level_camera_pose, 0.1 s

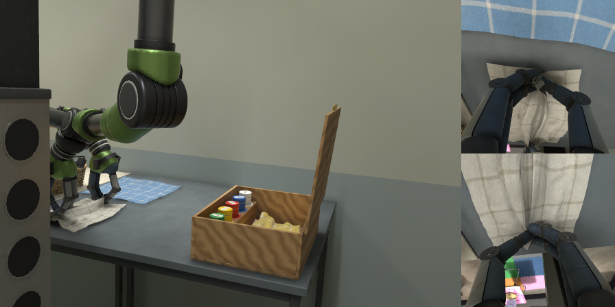R -421 360 1045, 3 100 -1, 94 -3 -34, 0, tips 0 -16 142, 12 -6 143, -12 -3 143. L -366 384 1223, -1 100 0, 94 1 -34, 0, tips 0 7 141, 12 -5 144, -12 -5 145. Base. Camera 1200, 1 18 98, 100 -5 0
R395590511503600499594497466000t500500500i500500500m500500500 L408596556499600500594501466000t500500500i500500500m500500500 B500500500

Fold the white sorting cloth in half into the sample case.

R394589511t500516493i500488493m500489494 Lt500487493i500511495m500516492
